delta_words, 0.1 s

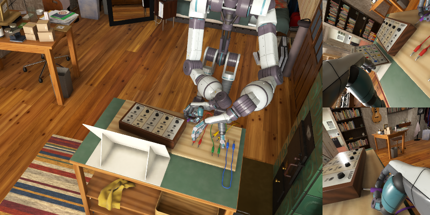R 224 1225 1293, -48 74 -47, -70 0 72, 0, tips 24 42 133, 28 69 135, 9 55 80. L 282 1038 953, -18 86 -47, 93 0 -36, 119, tips 21 14 152, 30 -130 154, 6 -130 154. Base. Camera 2044, 3 66 75, 100 -4 0

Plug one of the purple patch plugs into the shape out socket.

R left 2 up 40 near 3 ccw 1t503520490i503481489m500500500 L up 1t500500500i500500500m500500500 B500500500
